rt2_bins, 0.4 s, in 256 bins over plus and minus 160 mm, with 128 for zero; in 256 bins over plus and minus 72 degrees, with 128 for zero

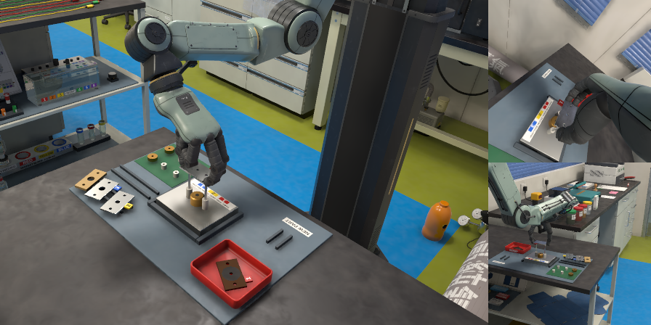R 580 9 119, 0 0 -100, -5 100 0, 63, tips 20 14 149, 31 96 150, 9 97 150, -14 52 67. Base. Camera 1066 584 641, -61 -57 -56, -71 70 8

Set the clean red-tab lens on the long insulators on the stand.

0 130 129 123 128 128 128 147 128 128 128 128 128 128 128 128 128 128 128 128 128 128 128
